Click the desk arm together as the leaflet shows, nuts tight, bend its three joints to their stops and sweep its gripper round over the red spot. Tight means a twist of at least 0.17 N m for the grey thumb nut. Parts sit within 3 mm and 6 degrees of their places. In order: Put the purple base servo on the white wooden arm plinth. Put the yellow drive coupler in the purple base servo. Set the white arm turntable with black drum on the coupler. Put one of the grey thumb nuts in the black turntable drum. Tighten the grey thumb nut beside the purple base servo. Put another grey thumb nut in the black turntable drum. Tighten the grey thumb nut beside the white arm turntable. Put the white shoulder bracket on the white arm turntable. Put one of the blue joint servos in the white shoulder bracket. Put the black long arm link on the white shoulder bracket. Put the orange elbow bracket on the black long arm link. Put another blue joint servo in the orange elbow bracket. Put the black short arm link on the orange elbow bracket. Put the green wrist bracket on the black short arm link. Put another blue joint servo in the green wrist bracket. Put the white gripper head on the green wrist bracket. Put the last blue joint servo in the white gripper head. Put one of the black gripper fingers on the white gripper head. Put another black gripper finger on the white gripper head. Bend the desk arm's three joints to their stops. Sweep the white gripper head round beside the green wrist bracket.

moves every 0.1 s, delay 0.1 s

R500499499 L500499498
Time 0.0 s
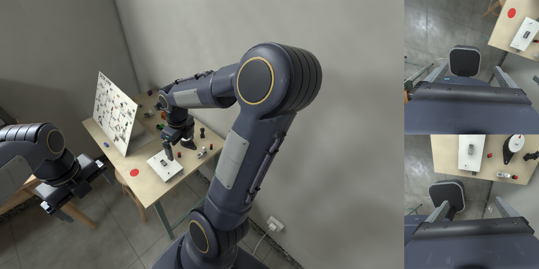C549 R482639354500600500556500583110e526538305 L428623299500600500556500583110e436539225

L497500486
L491500467500499500500
L487500452
L485500444500499500500
L485500443500498500500
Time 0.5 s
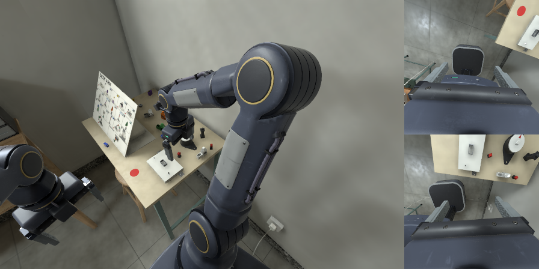C549 R481639354500600500556500583110e526538305 L424623284500600500555500583110e435537214

L485500443500498500500
L485501442500498500500
L484501442499498500500
L484500442499497500500
L484500442
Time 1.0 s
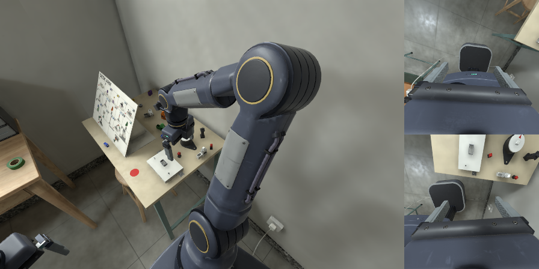C549 R481639354500600500556500583110e526538306 L415624253500600500552500586110e435536186

L485501442500498500500
L485501442499497500500
L484500441499497500500
L484500442499497501500e520519458
L484500443499497501500e521520463
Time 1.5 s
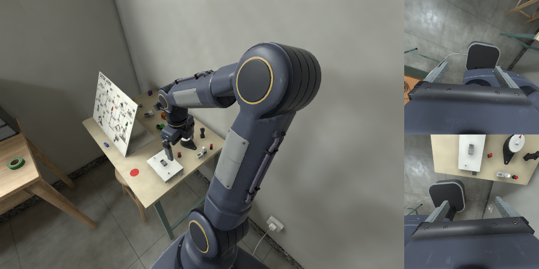C549 R481639354500600500556500583110e526538306 L406624223500600501548499588110e443544160

L484500443499498500500e523520469
L484501443499498500500
L484500443499497500500
L483500442
L483500442499498501500e518513487
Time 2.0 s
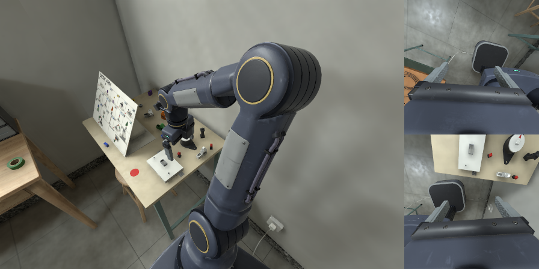C549 R481639354500600500556500583110e526538306 L398625192501600501544499590110e456554143

L484500444499498501500e514512488
L486500448499498500500e509509493
L487500454e506506496
L489499463e503503497
L493499477e501501498
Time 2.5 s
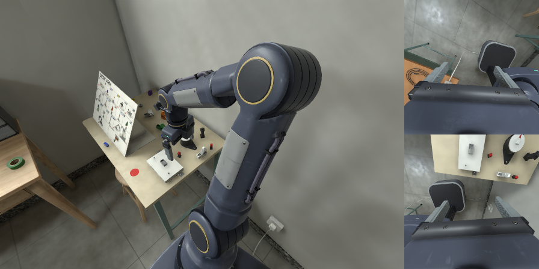C549 R481638355500600500556500583110e526538306 L390626166501600501541499591110e463560138

hold
hold
L500499500
hold
R501497500 L500497500
R501490500e501491499 L500490500e500491500
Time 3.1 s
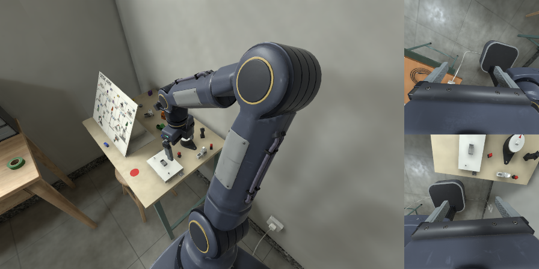C549 R481639354500600500556500583110e526538306 L389626161500600500541500591110e463560138

R500484500e500482500 L501483500e500482500
R500483500e499480501 L501482500e500480500
R501489500e499487501 L500488500e500487500
hold
R500499500
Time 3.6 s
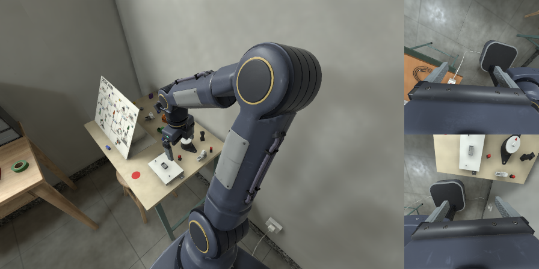C549 R482639355500600500556500583110e526538306 L389626161500600500541500591110e463560138

hold
hold
hold
B501500500
L501500500 B506502499
B514506497
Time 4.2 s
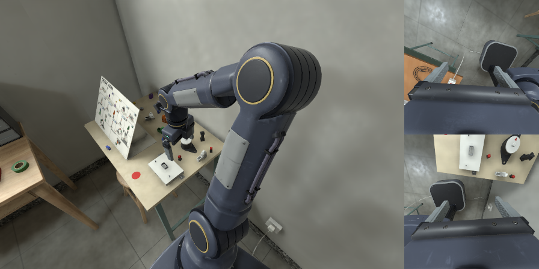C549 R481638355500600500556500583110e526538306 L389625161500600500541500591110e462560138

B522509495
B529512494
R499500500 B537514493
B543517491
B549519490
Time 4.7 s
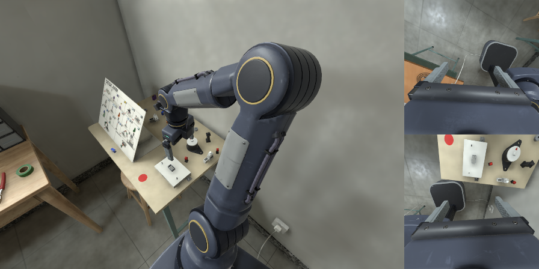C549 R481638355500600500556500583110e526538306 L388626162500600500541500591110e462560138

B555521489
B559523488
B562524487
B565525487
B566525487
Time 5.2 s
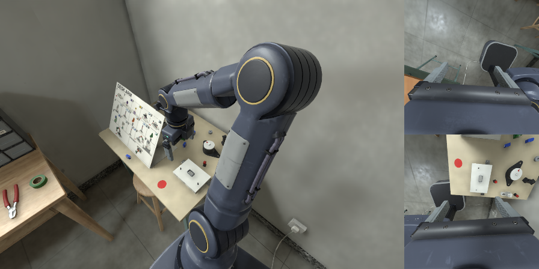C549 R481638354500600500556500583110e526538306 L389626161500600500541500591110e462560138

B565525487
B564525487
B563525487
B562524488
B556522489
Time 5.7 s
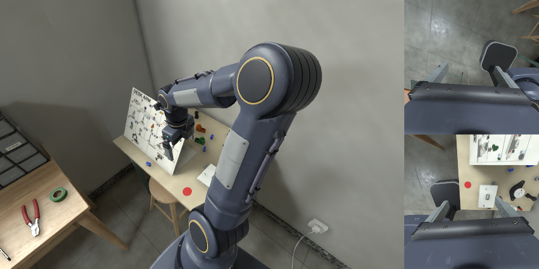C549 R481638354500600500556500583110e526538306 L389626161500600500541500591110e462560138

B551520490
B547518490
B540515492
B533513493
B524510495
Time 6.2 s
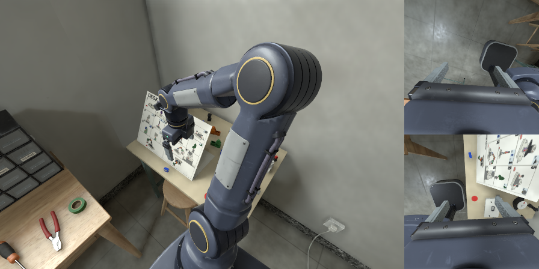C549 R482638354500600500556500583110e527538306 L389626161500600500541500591110e463560138

B516506497
B508503498
B507500499
B517498497
B531495495
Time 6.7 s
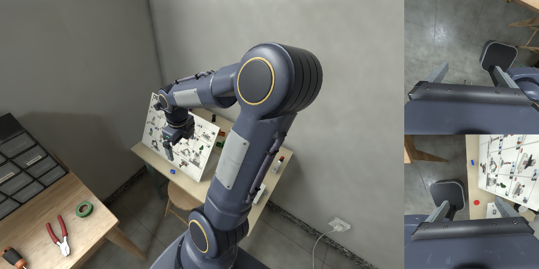C549 R482638354500600500556500583110e526538306 L389626161500600500541500591110e463560138

B536494494
B530496495
B514498498
B503499500
B500500500
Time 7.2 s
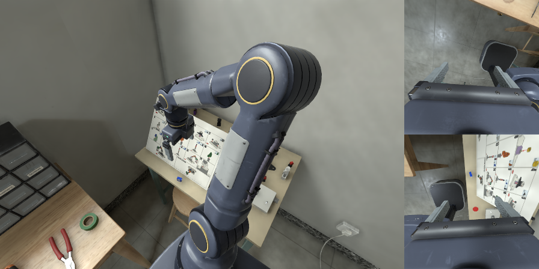C549 R482639354501600500556500583110e528538304 L389626161501600500541500591110e464560136

B502500499
B504500499
B505499499
B505499499
B506499499
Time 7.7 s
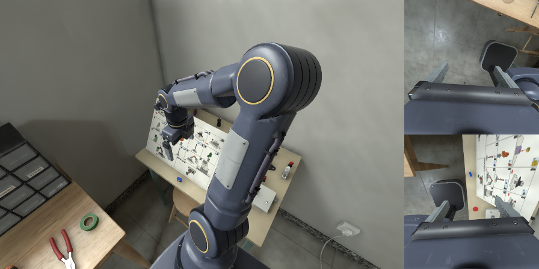C549 R482638354500600500556500583110e527538306 L389626161500600500541500591110e463560138

B507499499
B508499499
B509499499
B509499499
B509499498
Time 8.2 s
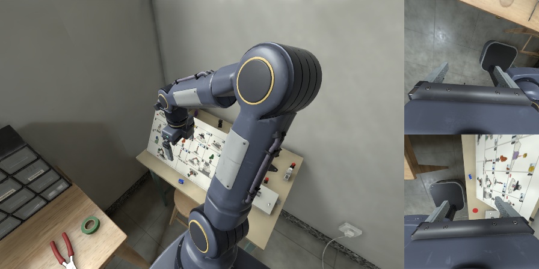C549 R481638354500600500556500583110e526538306 L389626161500600500541500591110e463560138

B510498498
B511498498
B511498499
B511499499
B510499498
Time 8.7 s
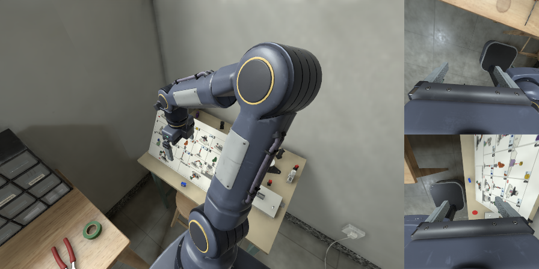C549 R481638354500600500556500583110e526538306 L389626161500600500541500591110e463560138

B510499498
B511498498
B510498498
B510498498
B509499499
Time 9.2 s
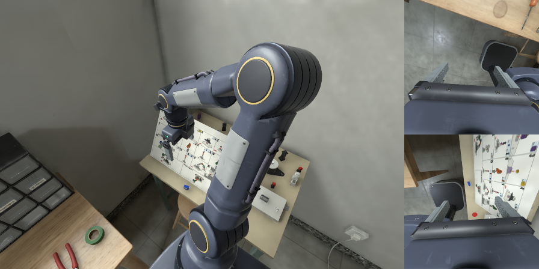C549 R482638354500600500556500583110e526538306 L389626161500600500541500591110e463560138

B509499499
B508499499
B507499499
B506499499
B506499499
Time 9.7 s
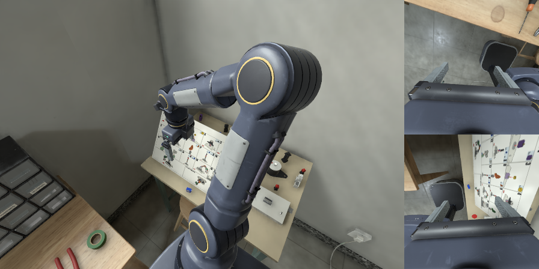C549 R482638354500600500556500583110e526538306 L389626161500600500541500591110e463560138

B505499499
B504500499
hold
B501500500
hold
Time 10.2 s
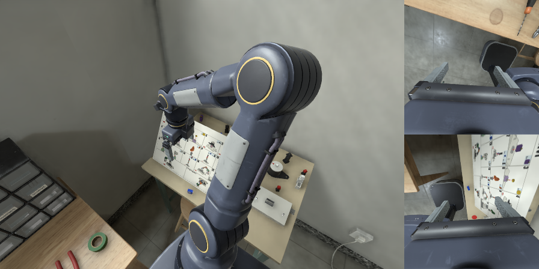C549 R482638354500600500556500583110e527538306 L389626161500600500541500591110e463560138

B501500500
B502500500
hold
B503499499
B504499499
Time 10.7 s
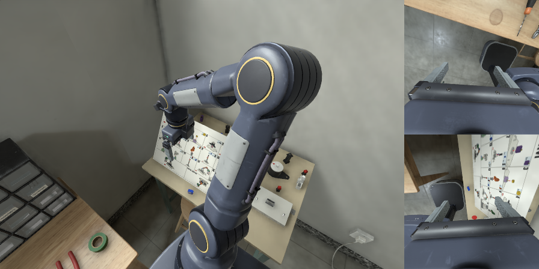C549 R482638354500600500556500583110e526538306 L389626161500600500541500591110e463560138

B504499499
B504500499
B505500499
B505499500
B505499500
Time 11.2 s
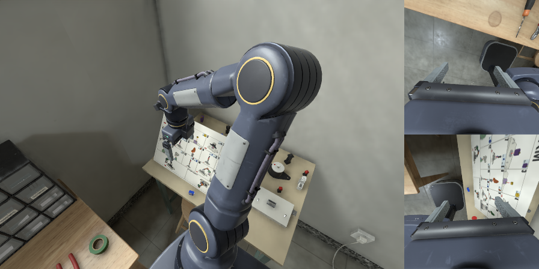C549 R481638354500600500556500583110e526538306 L389626161500600500541500591110e463560138

B505499499
B505499499
B504499499
B503500499
B503500499
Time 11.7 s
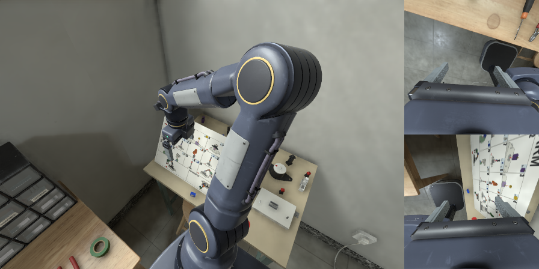C549 R482638354500600500556500583110e526538306 L389626161500600500541500591110e463560138

B503500500
hold
hold
hold
R506500520499494499460
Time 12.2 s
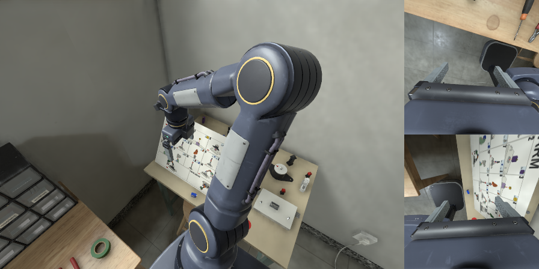C549 R482638354500600500556500583110e526538306 L389626161500600500541500591110e463560138

R510500541498487497460
R513500554498481495460
R514500558498478494500
R516500558499475494500
R516500559499471493460
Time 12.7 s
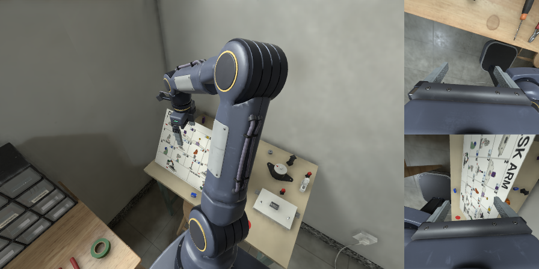C549 R486638375507600497533500594098e518542318 L389626161500600500541500591110e463560138

R516500559500469492460
R515500560501468491466
R516500561503466491500
R515503560504465491500
R514511558505465491500
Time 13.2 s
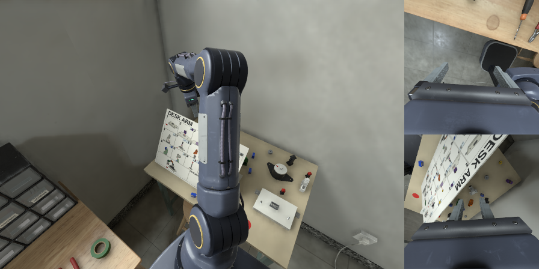C549 R495639407521598505476501597036e510553337 L389626161500600500541500591110e463560137

R512521556506465492500
R510533549507464493500
R508543541508465494500
R505550534509466495500
R503551530509468496500
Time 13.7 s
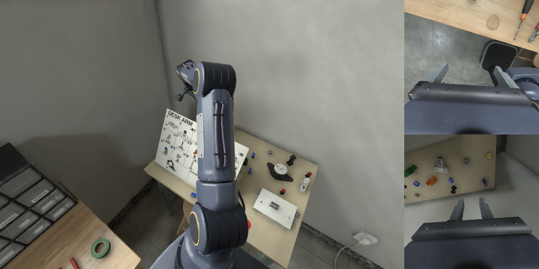C549 R501653435524592529422501562036e508567349 L389626161500600500541500591110e463560137

R503552527508470497500
R502554526508472499500
R502551526507476500500
R501549525506480500500
R500541522505486500500
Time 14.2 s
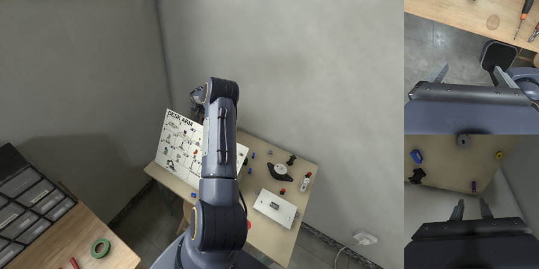C549 R503681451508586550401500514036e515585360 L389626161500600500541500591110e463560137

R500531517504492501500
R499515509502496501500
hold
hold
hold
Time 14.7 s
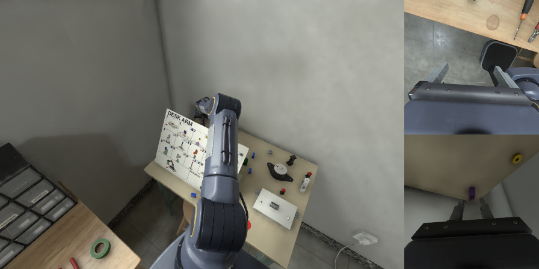C549 R503696458500584554400500500036e519601364 L389625161500600500541500591110e463560137

hold
hold
hold
R500498499
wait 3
R500509505500505500500
